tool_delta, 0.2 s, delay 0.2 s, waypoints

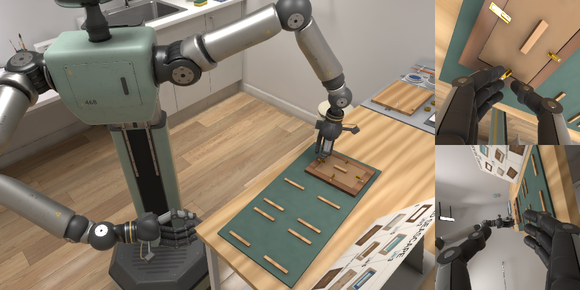R -120 765 592, 97 10 20, -11 99 0, 49, tips 0 -34 145, 23 33 147, 0 33 147, -23 33 147. L 350 838 957, -10 99 -5, -25 -8 -97, 9, tips 0 14 145, 23 -13 147, 0 -12 147, -23 -13 147. Base. Camera 904, -4 63 78, 100 6 0

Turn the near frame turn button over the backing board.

R500500500500500500501t500500500i500500500m500500500r500500500 L497500500502499517501t500500500i500500500m500500500r500500500 B500500500
